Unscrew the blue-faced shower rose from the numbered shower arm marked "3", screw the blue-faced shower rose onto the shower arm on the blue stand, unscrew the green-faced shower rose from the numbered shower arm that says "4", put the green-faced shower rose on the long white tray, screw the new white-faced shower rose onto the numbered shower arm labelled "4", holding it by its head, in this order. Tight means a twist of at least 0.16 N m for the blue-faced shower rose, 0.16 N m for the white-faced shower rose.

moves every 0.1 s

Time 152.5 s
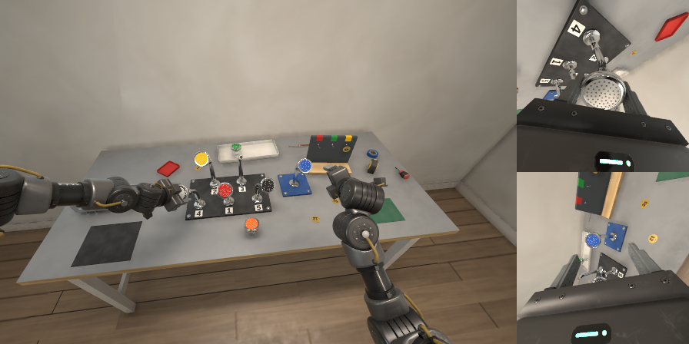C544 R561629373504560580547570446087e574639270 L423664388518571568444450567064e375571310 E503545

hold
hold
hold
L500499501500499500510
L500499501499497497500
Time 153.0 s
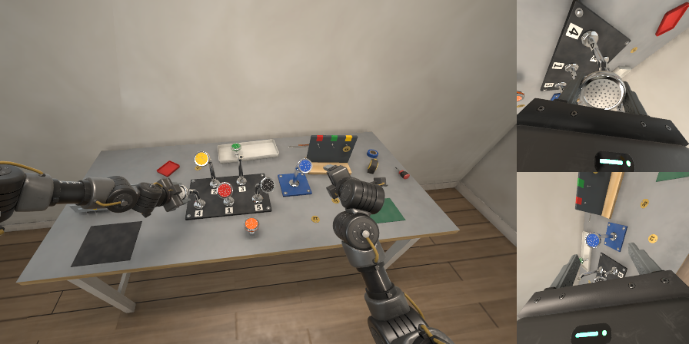C544 R561629373504560580547570446087e574639270 L423664388518571568448448568064e375570311 E503545

L500499501496483483500
L500501500491466468500
L500501499489456458500
L500500499488453455500
L500500499488453455500
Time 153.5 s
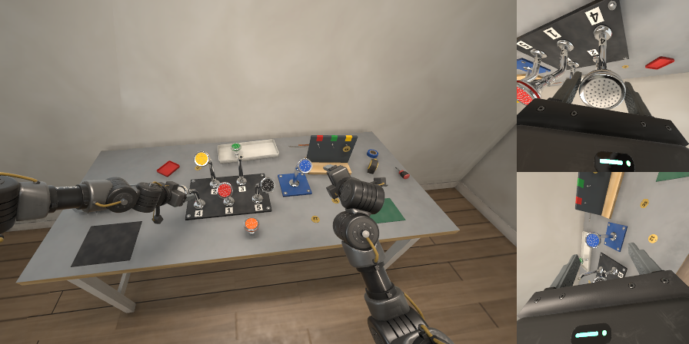C544 R561629373504560580547570446087e574639270 L423664389518571568406492533074e372576307 E503545

L501500500488453455500
L500500500488453455500e496516489
L500500500488454455500
L500500500488454455500
L500500499488454455500
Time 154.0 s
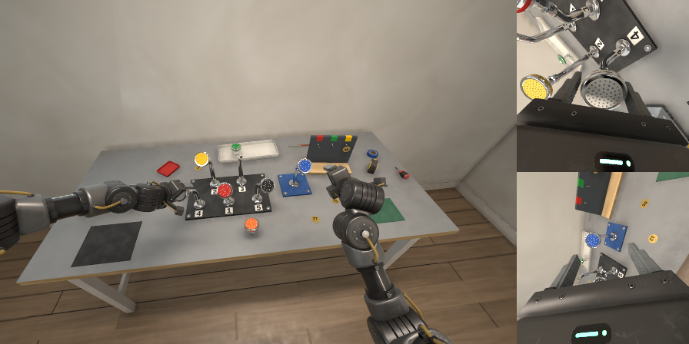C544 R561629373504560580547570446087e574639270 L423664389518571568431559457074e370585301 E503545

L500500499488453455500
L500499500488453455500e499515491
L501500500488453456500
L501500500488454456500
L501500500489454456500
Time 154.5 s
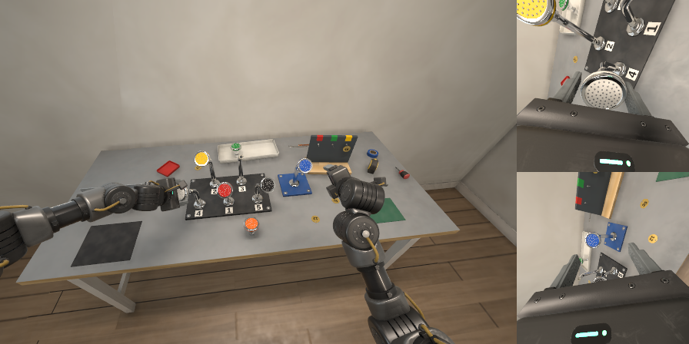C544 R561629373504560580547570446087e574639270 L423663389518571568530562427074e370592296 E503545

L500500500488453455500
L500500500488454455500e503516491
L500499500488454455500
L500500500488454455500
L500500500488454456500
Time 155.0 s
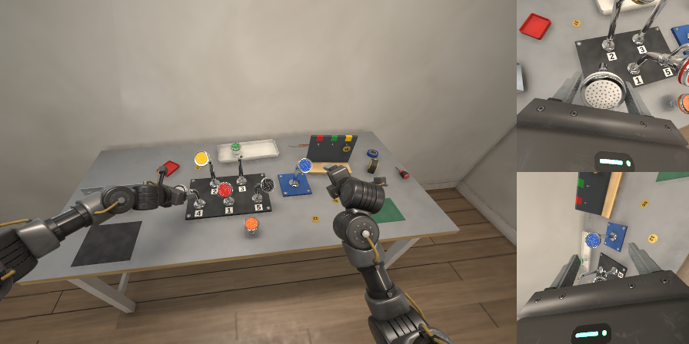C544 R561628373504560580547570446087e574639270 L423663389518571568597499475074e372601292 E503545

L500500500488453456500
L500500500488453456500e509519490
L501500500488453455500
L500500500489456458486
L500500499493470471500
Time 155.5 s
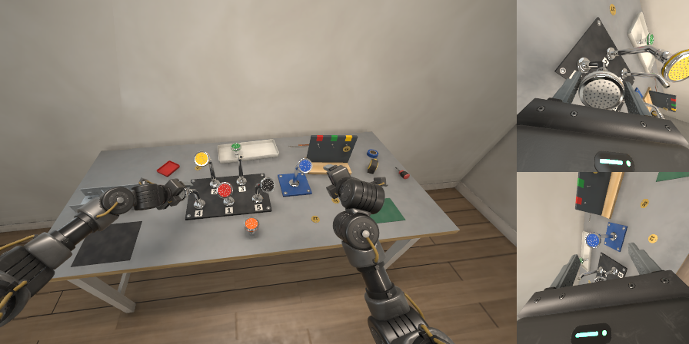C544 R561629373504560580547570446087e574639270 L423663389518571568569441543074e377611287 E503545

L499500500497487488500
L501499500504513512500
L501499500509533531500
L501499500512544542500
L501499500512547545500e488476512
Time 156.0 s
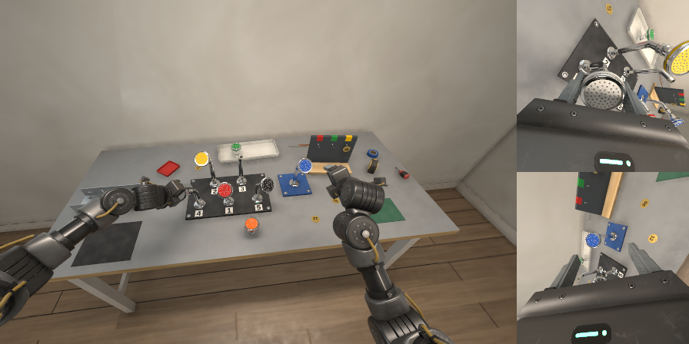C544 R561629374504560580547570446087e574639270 L423664389518571568582451530065e375609288 E503545

L500500500512547545500
L500500500512547545500
L500500500512546545500
L500500500512547546500
L500500500512547546500e495479512
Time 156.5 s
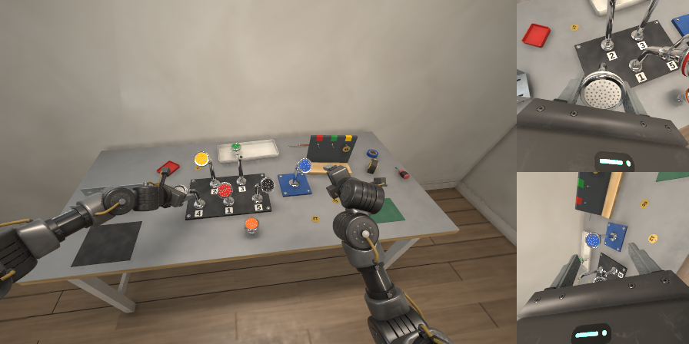C544 R561629374504560580547570446087e574639270 L423664389518570569586522454065e371599293 E503545

L500500500511546545500
L499500500512546546500
L499500501512546546500
L499500501512546545500
L499499501512546545500
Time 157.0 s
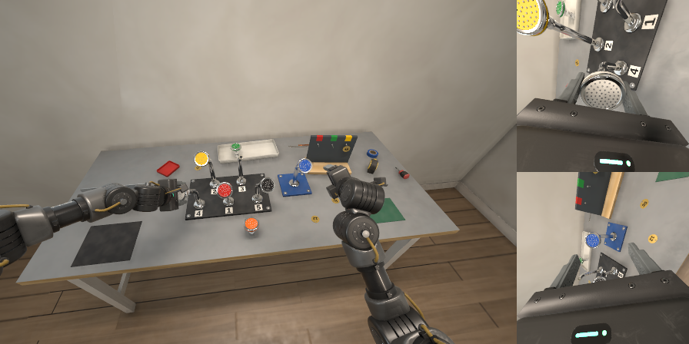C544 R561629374504560580547570446087e574639270 L423664389518571569508568427065e370590298 E503545

L499499501512546545500e501481512
L499499501512546545500
L499499501512547545500
L500499501512547545500
L500499501512546545500
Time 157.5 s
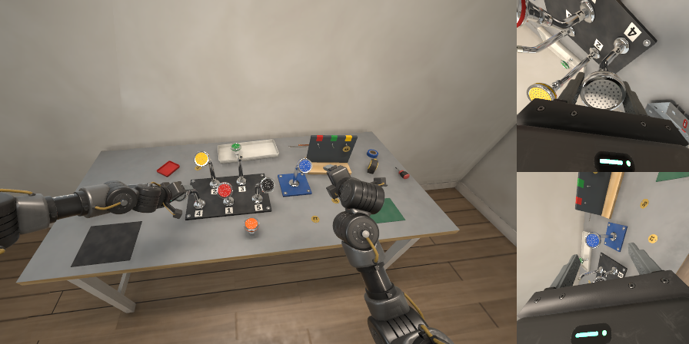C544 R561629374504560580547570446087e574639270 L423664389518571568412542480065e371582303 E503545

L500499502512546545500e506480514
L500499502512546545500
L500499502512546546500
L500499502512547546500
L500499502512544543500
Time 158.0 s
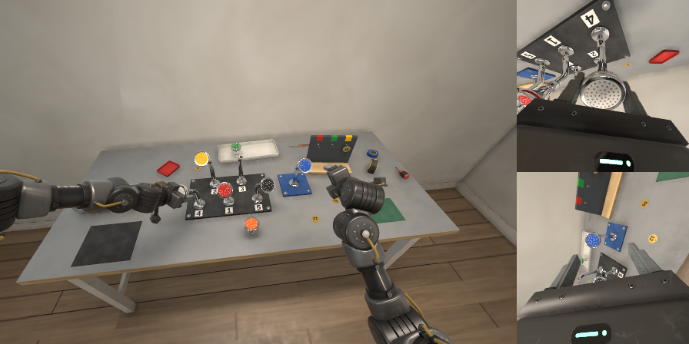C544 R561629374504560580547570446087e574639270 L423664389518571568421470553065e374574309 E503545

L500499501508529529500
L500499501504513513500
L500499501501503503500
hold
hold
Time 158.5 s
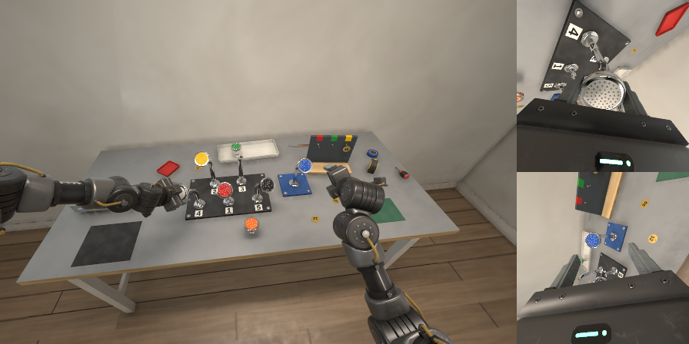C544 R561629374504560580547570446087e574639270 L423664389518571568448448568065e375571311 E503545

L501499501500499500510
L501499501499497497500
L501499501496483483500
L500500500491467467500
L500500499489456457500
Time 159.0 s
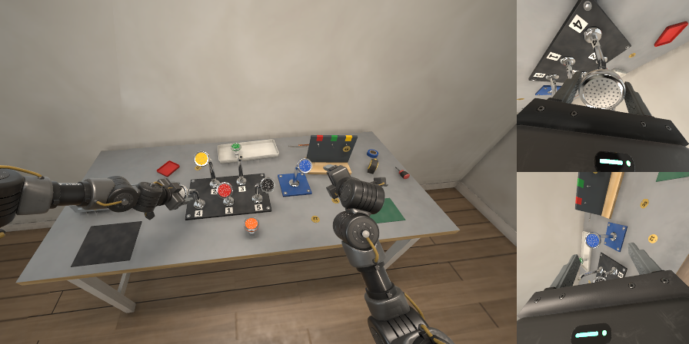C544 R561629373504560580547570446087e574639270 L423664389518571568426464557075e374573309 E503545

L500500499488453455500
L500501499488453455500
L500500500488453455500
L500500500488454456500
L500499500488454455500
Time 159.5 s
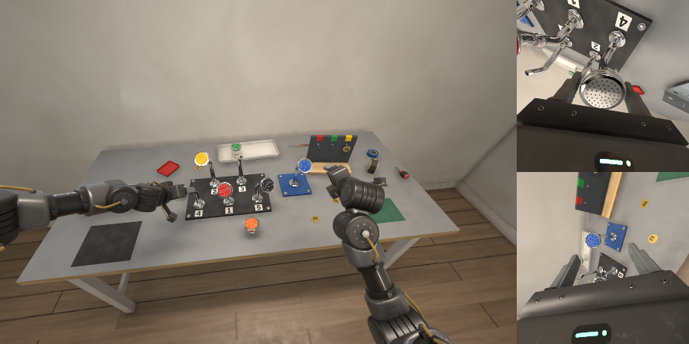C544 R561629373504560580547570446087e574639270 L423664389518571568408537486075e371582303 E503545

L500500500488454455500e498514491
L500500500488454456500
L501500500488453455500
L501500500488453455500
L500500500488453455500
